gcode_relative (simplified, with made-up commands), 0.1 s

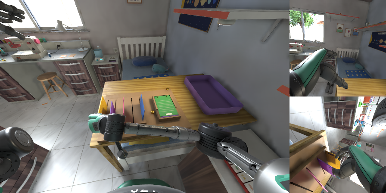R 371 174 155, 79 1 -61, -19 96 -23, 35, tips 15 22 124, 23 72 125, 6 72 125, -10 40 66, -22 39 59. L 496 384 515, 57 -59 -57, -82 -38 -42, 96, tips 15 12 123, 21 -106 124, 4 -106 125, -13 -107 122, -28 -104 102. Base. Head -2 41. Camera 104 -2 556, 73 -2 -69, -3 -100 0

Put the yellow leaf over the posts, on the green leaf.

T1 G91 G1 X-1.2 Y11.2 Z0.5 A2.7 B-0.3 C-0.7 S34.7
T2 G91 G1 X-0.8 Y0.2 Z-9.7 A4.2 B2.1 C-2.9 S96.0
